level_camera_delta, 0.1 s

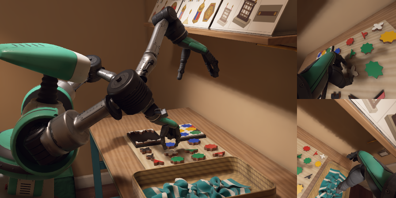R 145 248 1385, 0 100 0, 98 0 21, 96, tips 15 -12 123, 21 106 124, 4 106 125, -13 107 122, -28 104 102. L 56 579 1636, 0 100 0, -82 0 -57, 27, tips 15 -17 124, 15 -76 125, 6 -44 75, -10 -40 66, -21 -39 60. Base. Camera 636, -1 23 97, 100 6 0

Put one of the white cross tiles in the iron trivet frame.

R500500500 L498504499500500500501t500500500i500500500m500501499r500500499l500500500 B500500500
